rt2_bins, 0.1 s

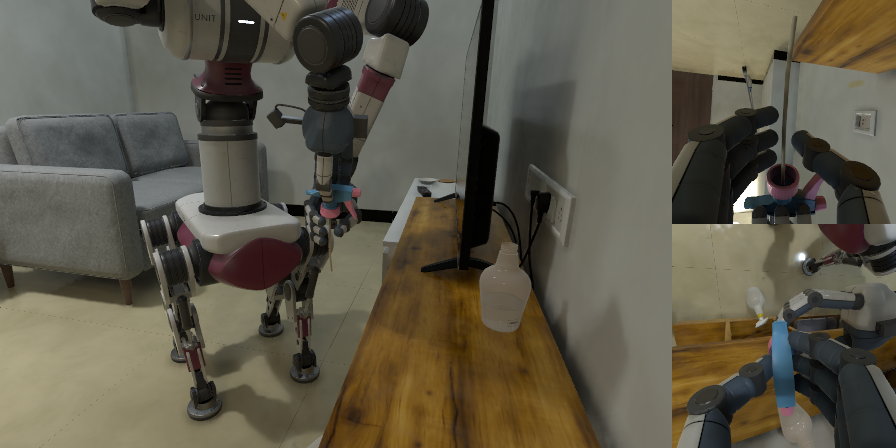R 612 7 268, -32 18 -93, -71 60 36, 9, tips 0 -14 144, 23 12 146, 0 12 146, -23 12 146. L 578 26 187, 77 -52 -38, 56 83 0, 11, tips 0 16 146, 23 -14 146, 0 -13 146, -23 -13 147. Camera 1196 -312 404, -83 47 -28, 49 87 0

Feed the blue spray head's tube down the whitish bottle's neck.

0 128 128 128 128 128 128 255 128 128 128 128 128 128 128 128 128 128 128 128 128 128 128 128 128 128 211 128 128 128 128 128 128 128 128 128 128 128 128
